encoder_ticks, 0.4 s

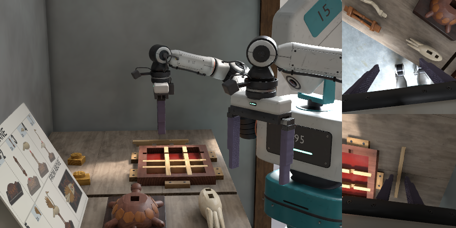R joints 68 136 -50 110 -66 106 22, 126 -568 840, 0 1 -100, -63 -78 -1, 36. L joints 141 20 -112 80 -44 97 -126, 429 98 936, 0 0 -100, 0 -100 0, 128. Torso joints 92. Base. Camera 1332 816 1342, -65 -72 -24, -74 67 -1
2820,3593,1476,3295,1299,3258,2293,36,3649,2276,775,2963,1549,3156,616,128,92,0,0,2048

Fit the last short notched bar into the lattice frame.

2841,3604,1420,3335,1272,3214,2298,36,3649,2275,775,2963,1549,3156,616,128,92,0,0,2048
